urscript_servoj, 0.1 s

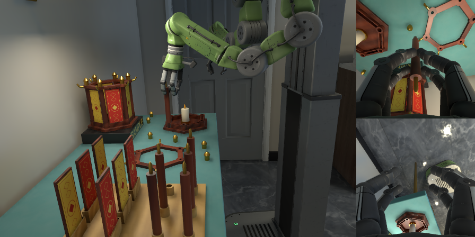R joints 80 -15 78 46 127 139 -108, 152 -616 191, 0 0 -100, -90 43 0, 51, tips 18 -33 147, 18 33 147, -18 32 146, -18 -32 146. L joints -30 -22 68 76 121 144 37, 439 3 223, 18 -6 -98, 40 91 1, 0, tips 18 8 146, 18 -5 146, -18 -16 147, -18 17 147. Torso joints 810. Base. Camera 422 1071 455, 0 -95 -31, -100 2 -6
servoj([1.4044, -0.2681, 1.3597, 0.8018, 2.2188, 2.4225, -1.8822]) # right
rq_move(153) # right
set_thumb([0.018, -0.033, 0.147]) # right
set_index([0.018, 0.033, 0.147]) # right
set_middle([-0.018, 0.032, 0.146]) # right
set_ring([-0.018, -0.032, 0.146]) # right
servoj([-0.5156, -0.3866, 1.1782, 1.3339, 2.1075, 2.5193, 0.6533]) # left
rq_move(255) # left
set_thumb([0.018, 0.008, 0.146]) # left
set_index([0.018, -0.005, 0.146]) # left
set_middle([-0.018, -0.016, 0.147]) # left
set_ring([-0.018, 0.017, 0.147]) # left
set_torso([0.810])
set_base([0.000, 0.000, 0.0000])

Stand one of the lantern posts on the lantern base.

servoj([1.4047, -0.2688, 1.3613, 0.8015, 2.2182, 2.4238, -1.8833]) # right
set_thumb([0.018, -0.034, 0.147]) # right
set_ring([-0.018, -0.033, 0.146]) # right
servoj([-0.6670, -0.2657, 1.0878, 1.3045, 2.1174, 2.4828, 0.7822]) # left
rq_move(254) # left
set_thumb([0.018, 0.005, 0.145]) # left
set_index([0.018, -0.003, 0.145]) # left
set_middle([-0.018, -0.011, 0.145]) # left
set_ring([-0.018, 0.013, 0.145]) # left
